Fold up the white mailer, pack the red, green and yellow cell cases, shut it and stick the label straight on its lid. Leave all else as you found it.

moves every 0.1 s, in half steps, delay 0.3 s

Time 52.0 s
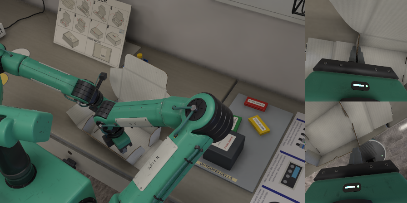C545 R460760455509599509553503415000e524663405 L444776523532587538576500435002e341710532

R530520537
R542502544e518516490
R540498543e513512493 L500510500502500500500
R525498530 L498512498511500492500
L495514495519500484500
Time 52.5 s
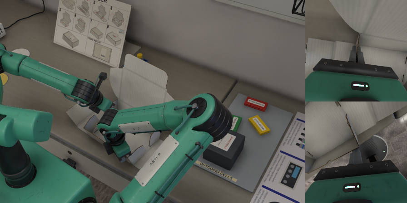C545 R460772456504600505550502413000e525670412 L444776523532587538576500435002e341710532

L494516491522500479500
L494518489521500481500
L496518491512502489500
R501496494 L499518494504502497500
R496482464504494499500 L501518496
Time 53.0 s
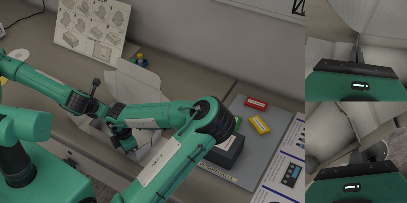C545 R464772461504600505550502413000e527672411 L444778522543575551577500436002e338714532

R498466433506490501500
R527462427508488500500
R561468440508486500500e553492391 L502514498
R581474456506486501500e557508382
R589478467504488501500e554522380
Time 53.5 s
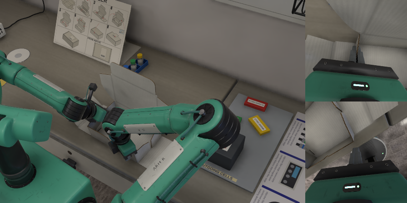C545 R464767452504600508554505416000e529669405 L443779522546570555576500435003e338717532

R594484482506488501500e550534387
R597492494506488501500e541542402
R597500506506488499500e532544420
R597504514506488499500e527544433
R596512519506488499500e521542446
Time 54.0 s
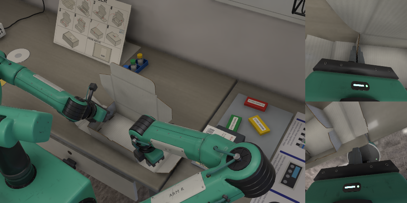C545 R487762444501599516564511424000e543672374 L443779522546570555576500436002e338717532

R590522520508488500500e518542457
R570546524508486500500e521560483
R549564527508488498500e523566503
R524548517504492499500e514544509
R508516507
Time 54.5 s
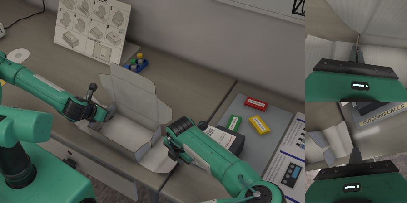C545 R512765448499598522572516433000e550684356 L443779522546570555577501436002e338717532

hold
R498498500
hold
hold
R498498500
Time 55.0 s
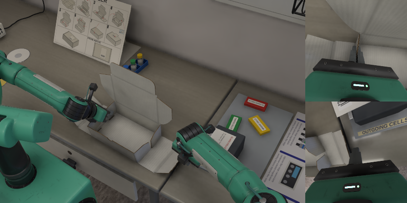C545 R517774451498597524575518437000e553693356 L443779522545570555576501436002e338717532

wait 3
R504526509500496500500
R506550521502492500500
R498550527505492505500
R483532528509494512500
R473514528514498519500
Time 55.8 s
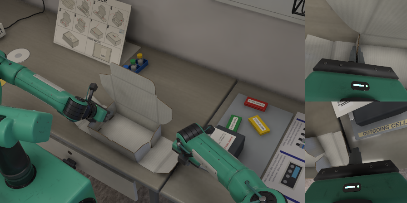C545 R518777452497597524577518438000e554694357 L443779522545570555576501436002e338717532

R467504525517500523500
R466498523519500523500e504522491
R468492523519500523528e504522489
R479474517514500519500e503514483
R488456511511500514540e501502477
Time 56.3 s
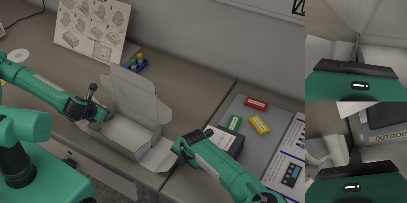C545 R512784460482592535575535444000e555701360 L443779522545570555576501436002e338717532

R494444509513504501533e498488480
R492446512515510493528e496480489
R480452523518512490500e495474505
R466460534522514489500
R454466542525516493500
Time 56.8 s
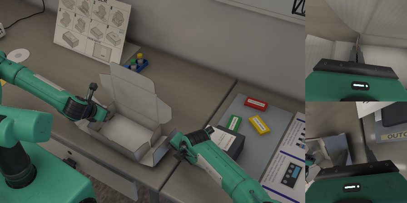C545 R508774463474585547569550448064e556703355 L443779522545571554577500436002e338717532

R446470546526516497503
R444480546528514498500
R447490542529514500496
R454498534522516495500
R461504531514514487488
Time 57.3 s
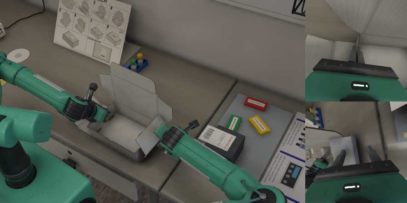C545 R497765474488574567566556450070e555699362 L443779522545571554577500436002e338717532

R470514523504510481500e484508581
R482524514495506477489
R491528506489502476500
R496530503484500475493
R498524500482500475500
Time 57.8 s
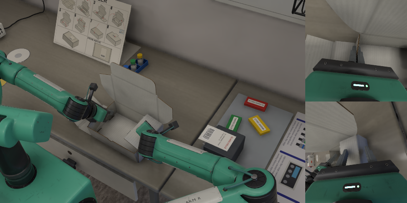C545 R487766482503565576566555450045e554707380 L443779522545571554576501436002e338717532

R498516500481500477494
R500514498481500479500
R502518498481500479493
R502524500481502477500
R502532500481502477500e465480556
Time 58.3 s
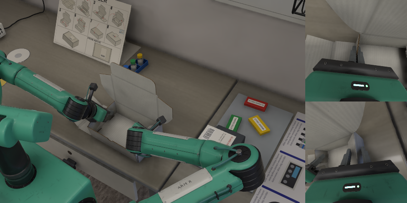C545 R486771483519572567576532444032e548702395 L443779522546571554576500435002e338717532

R504540499479500476500e463486557
R506544499477500480490e468496550
R513538495484500491490
R516534490492500502490
R518530490493500504490
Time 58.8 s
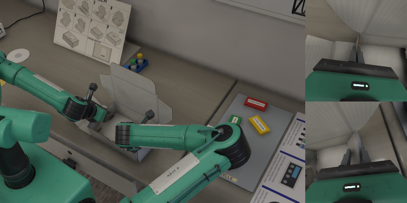C545 R485772483535574557580508440032e540694408 L443779522546570554576500435002e338717532

R516526490489502498490
R515524493489502494500
R515524493488504492500
hold
hold
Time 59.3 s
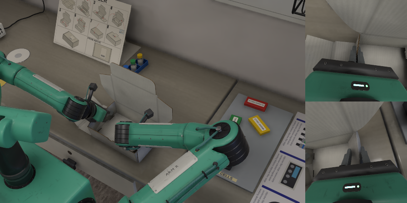C545 R485773483535575556581506441029e539693409 L443779522546570554576500435002e338717532

R515522493493502497490
hold
R513520493
hold
hold
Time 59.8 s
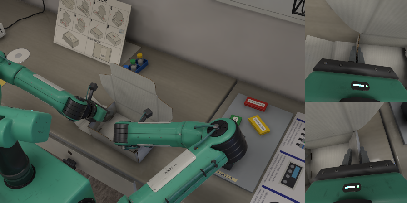C545 R486773483537575554581503441027e538693410 L443779522546571554576500435003e338717532

R511518494494502499490
hold
hold
hold
hold
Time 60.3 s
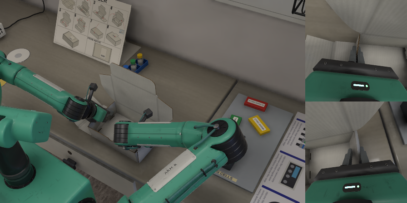C545 R486774483538576554581502441025e538693410 L443779522546571554576500435002e338717532

R509514496496502499490
hold
hold
hold
R507512496
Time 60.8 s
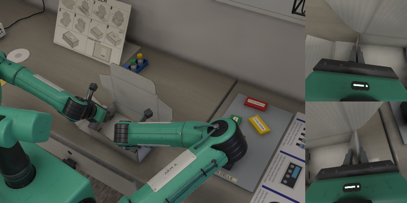C545 R486774483538576553581501441022e537693410 L443779522546571554576500435002e338717532

R507512496496502499490
hold
hold
hold
hold
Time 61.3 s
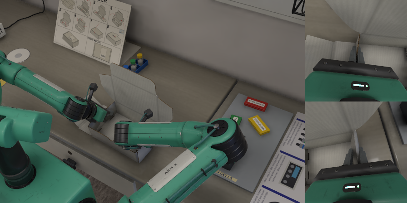C545 R487775482538576552580501440020e537693411 L443779522546571554576500435002e338717532

R506510499498502498490
hold
hold
R504508499498502500492
R502508500500502500492
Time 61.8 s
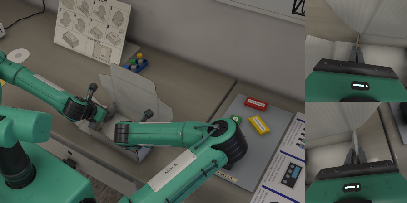C545 R487775482538576552580501441018e537693411 L443779522546571554576500435002e338717532

R502506500500502498493
R500506502500500500494
R500506502500500500494
R500506502498502500495
hold
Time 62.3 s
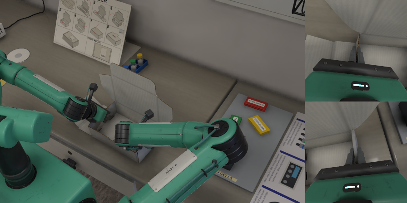C545 R487775482539576552580500440011e537693411 L443779521546571554576500435002e338717532

R498504502
R498504502500500500500
hold
hold
R503514505500500500505
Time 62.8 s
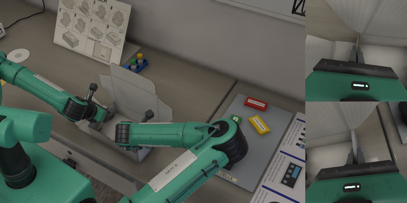C545 R488775482538576552580500440009e538693410 L443779521546571554576500435002e338717532

R508522509500498500500
R508528511
R508530509
R506532507
R506532507
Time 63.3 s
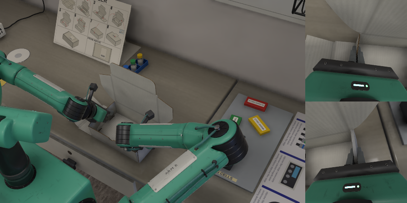C545 R488777482538576552581500441010e538694411 L443779522546571554576500435002e338717532

R506538509
R508542511
R508540511
hold
hold
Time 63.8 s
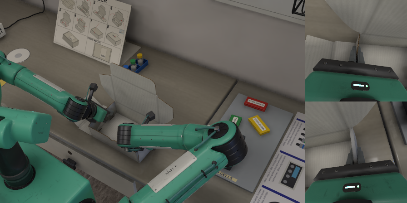C545 R488779483538577551581500441009e538696411 L443779522545571554576501435002e338717532

hold
R508522511505500497506
R506510509
R506496507
R503486505
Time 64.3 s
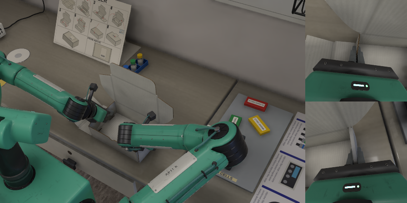C545 R488780482537579550580500441009e538696411 L443779522545571554576501435002e338717532

R500486502
hold
hold
hold
hold
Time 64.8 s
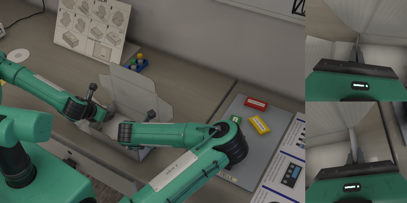C545 R489778483537578550581499441009e538695411 L443779522546571554576500435002e337717532

R500498498
R500502498
R500510500
R502516502
R503518504
R503526505
R506534507
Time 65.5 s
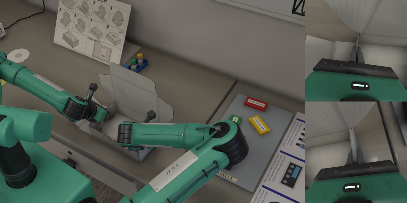C545 R489779483537578551581500441009e538695410 L443779522545571554576501435002e338717532

R506538507
R506538509504500497500
hold
hold
R503510505505500495490e496504509
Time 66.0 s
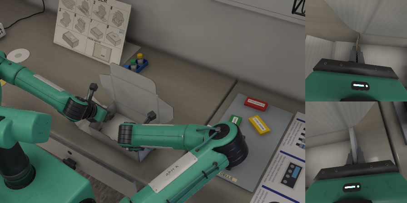C545 R489780483537578551581500441009e539696411 L443779522545571554576501436002e338717532

R500488500505500495510e496484501
R497478496507500494508
R495474495
hold
hold
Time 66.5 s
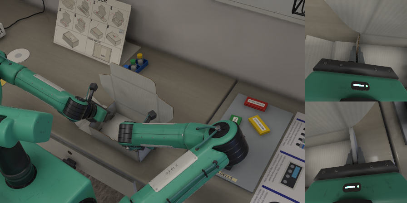C545 R489779483537578550581500441019e538695411 L443779522545571554576500435002e338717532

hold
R502498498500500500500
hold
hold
R502502498500500500492
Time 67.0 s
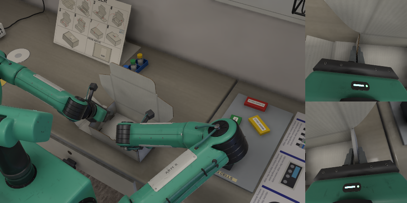C545 R488776482538576552581500441018e538693410 L443779522546571554576500435002e338717532

R505506503
R506512507500498500500
R504510507
hold
hold
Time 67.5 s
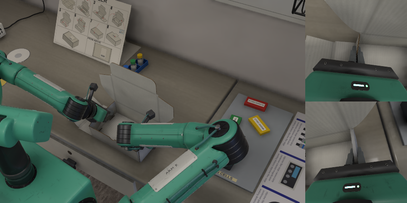C545 R489777483538577552581500441010e538693410 L443779522545571554576501435002e338717532

hold
R503510504
R503518505
R503524505
R506528507
R506534509
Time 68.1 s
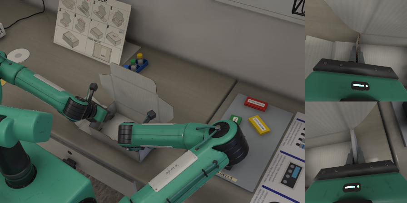C545 R489778483537577552581500442010e538695410 L443779522545571554576501435002e338717532

R508538511
hold
hold
hold
hold
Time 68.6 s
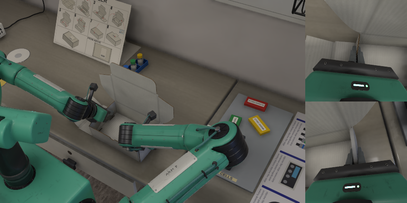C545 R489780483536578551581500442011e538696411 L443779522545571554576501436002e338717532

R511540514
R512544516
hold
R513544516507500494497
R513544516507500494507
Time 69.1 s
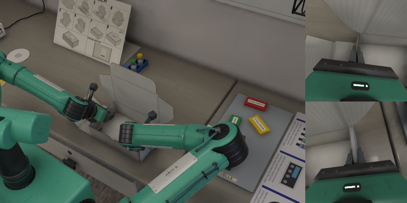C545 R489780483535579550581500442011e539696410 L443779522545571554576501436002e338717532

hold
hold
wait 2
R503502504500500500500 L503502504500500500500
hold
hold
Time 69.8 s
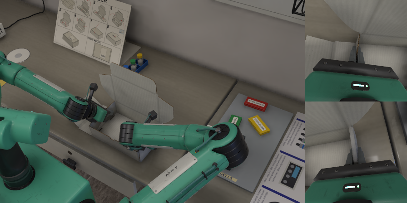C545 R489781483535580550582500442011e539696410 L443779522545571554576501436002e338717532

hold
hold
R505510505509498494490 L499502496500500500522
R508512511514498491500 L496498493
R509514512512498491500 L480472474
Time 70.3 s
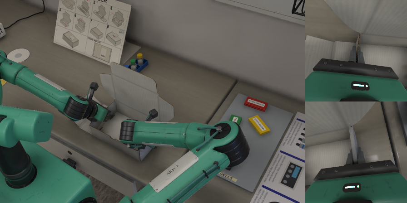C545 R489780484534581548581500442010e539695410 L443779523545571554577501436002e338717532

L461442459498500500495
R509514506 L450428468495500503500
L445434493487500507485
L439452529478498511500
L432470557468498513483
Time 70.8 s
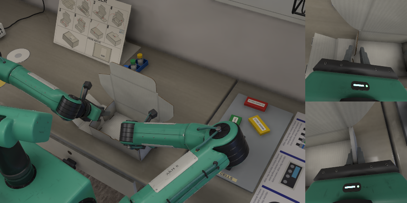C545 R489780485535579551582500443009e539696410 L438771516545572554577500436024e335714531

L431488572464498514500
L432502574464498514495e426506460
L433516571464498516500
L439526568466498515500
L452550555466498515500
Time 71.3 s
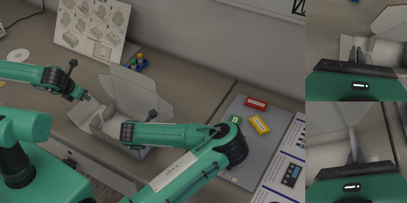C545 R489780485535579551582500443009e539696410 L420762528536587534578492438000e310710521

L469568539468498513500
L486550519479498508500
hold
L502500498
hold
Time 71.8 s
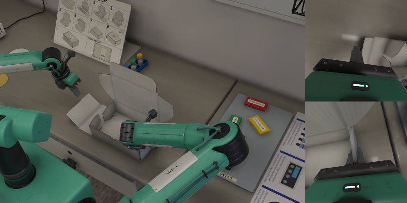C545 R489780485535579551582500443009e539696410 L407774543525597505580482443000e303714517

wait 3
L502500498
hold
L502500500
hold
hold
L506534491498498498500
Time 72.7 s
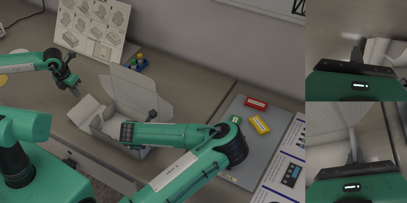C545 R489780485535579551582500443009e539696410 L406774543524597504581482444000e304714518

L512562481495496497500e505510505
L527550472489498486500e505508503
L540518469484500475500
L544500468479500470500
L541492471479500470528
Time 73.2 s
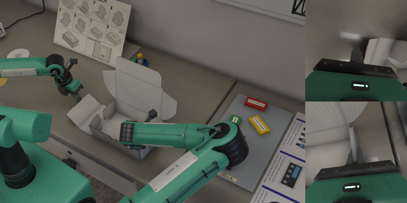C545 R489780485535579551582500443009e539696410 L408783541526596502581479445000e305716518

L528474480485500477500
L514454491491498486540
L509444494502496489530
L512444491512492487524
L525452482517488484500
